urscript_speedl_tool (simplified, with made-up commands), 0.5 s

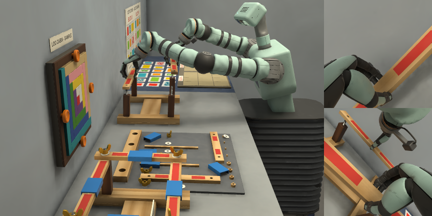R 53 400 1786, 0 100 0, -100 0 3, 25, tips 11 18 104, 17 55 105, 3 56 105. L -152 448 1722, -1 100 0, 100 1 -5, 25, tips 13 -20 104, 17 -57 105, 3 -57 105. Base. Camera 625, 0 33 94, 100 0 0

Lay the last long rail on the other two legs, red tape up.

right: speedl(in_tool([0.000, 0.000, 0.000, 0.00, 0.00, 0.00]), a=5)
right: rq_move(223)
right: set_thumb([0.002, 0.000, 0.000])
right: set_index([0.000, 0.000, 0.000])
right: set_middle([0.000, 0.000, 0.000])
left: speedl(in_tool([-0.001, -0.001, 0.056, 0.00, 0.00, 0.00]), a=5)
left: rq_move(222)
left: set_thumb([0.000, 0.000, 0.000])
left: set_index([0.000, 0.000, 0.000])
left: set_middle([0.000, 0.000, 0.000])
set_base([0.000, 0.000, 0.000])
